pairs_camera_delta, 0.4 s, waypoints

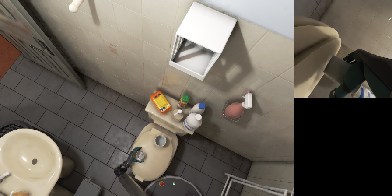R -47 476 1798, 97 -10 21, -16 -94 29, 93, tips 15 -10 122, 21 102 120, 4 103 123, -13 102 120, -28 102 98. Camera 1913, 0 -28 -96

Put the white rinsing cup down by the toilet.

position x=-2 y=+0 z=-1 thumb thumb_x=+0 thumb_y=-1 thumb_z=+0 index index_x=+0 index_y=+1 index_z=+0 middle middle_x=+0 middle_y=+1 middle_z=+0 ring ring_x=+0 ring_y=+4 ring_z=+0 little little_x=+0 little_y=+0 little_z=+0
